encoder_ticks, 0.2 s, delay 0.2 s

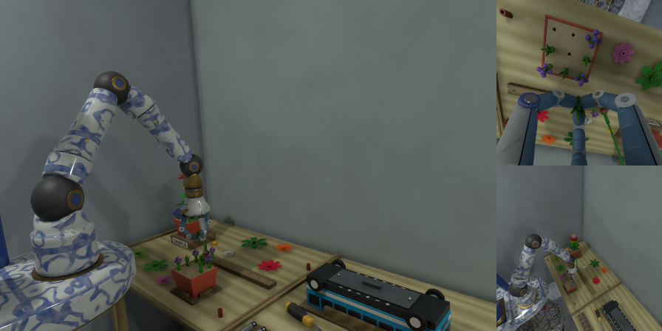R joints -27 35 -28 117 30 34 -97, 470 28 153, 1 0 -100, 26 97 1, 7, tips 0 -12 132, 9 5 132, -10 5 132. Torso joints 577. Base. Camera -190 -902 599, 69 70 -18, 70 -71 -6
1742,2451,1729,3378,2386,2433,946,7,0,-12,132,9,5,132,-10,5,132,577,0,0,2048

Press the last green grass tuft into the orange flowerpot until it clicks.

1815,2400,1782,3560,2433,2290,823,0,0,-9,129,3,2,128,-4,2,128,577,0,0,2048
